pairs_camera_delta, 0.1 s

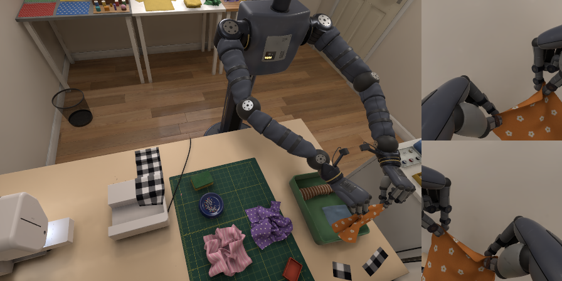R 512 241 706, 43 83 35, 37 19 -91, 0, tips 11 37 125, 17 50 125, 6 45 62, -10 43 56, -22 42 51. L 614 223 727, -25 95 21, -10 -24 97, 0, tips 17 -38 125, 17 -50 125, 6 -45 63, -10 -43 56, -22 -42 51. Base. Camera 1677, 8 -58 -81

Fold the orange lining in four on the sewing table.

R: position x=-1 y=+11 z=+15 thumb thumb_x=+5 thumb_y=+15 thumb_z=-5 index index_x=+2 index_y=-13 index_z=-5 middle middle_x=+0 middle_y=+0 middle_z=+0 ring ring_x=+0 ring_y=+0 ring_z=+0 little little_x=+0 little_y=+0 little_z=+1 | L: position x=-1 y=+11 z=+15 thumb thumb_x=+1 thumb_y=-26 thumb_z=-11 index index_x=+5 index_y=+24 index_z=-12 middle middle_x=+0 middle_y=+0 middle_z=+0 ring ring_x=+0 ring_y=+0 ring_z=+0 little little_x=+1 little_y=+1 little_z=+0 | base forward=+0 left=+0 turn_left=+0.0
